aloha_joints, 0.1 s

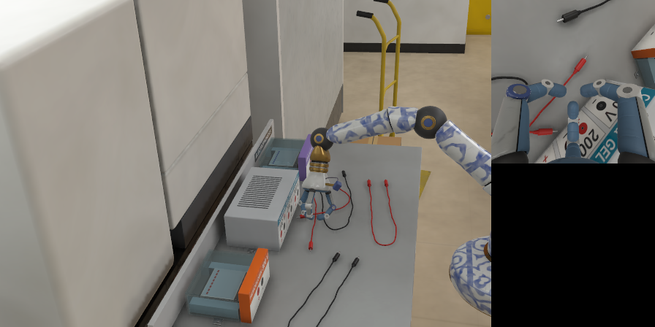R joints 26 50 30 65 7 70 -30, 646 14 64, 4 48 -88, 92 32 22, 24, tips 0 -20 133, 18 10 133, -17 10 133. Torso joints 509. Base. Camera 325 1571 1109, 28 -84 -47, -96 -28 -7
[0.455, 0.879, 0.523, 1.131, 0.118, 1.214, -0.530, 0.17, 0.000, -0.020, 0.133, 0.018, 0.010, 0.133, -0.017, 0.010, 0.133, 0.509, 0.000, 0.000, 0.000]

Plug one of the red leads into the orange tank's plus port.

[0.401, 0.942, 0.538, 1.064, 0.067, 1.257, -0.632, 0.17, 0.000, -0.020, 0.133, 0.017, 0.010, 0.133, -0.017, 0.010, 0.133, 0.509, 0.000, 0.000, 0.000]
